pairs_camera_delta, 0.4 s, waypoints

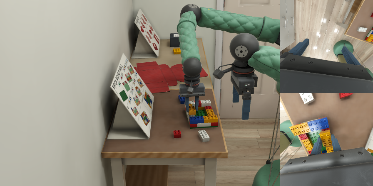R 245 73 1707, 6 90 43, -100 6 1, 30. L 333 47 1203, 6 90 43, -1 -43 90, 110. Camera 894, -6 -90 -43

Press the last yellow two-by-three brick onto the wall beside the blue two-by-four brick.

R: position x=+1 y=+4 z=+0 grip=-10 | L: position x=+0 y=+0 z=+0 rotation rx=+0.0 ry=+0.0 rz=+0.0
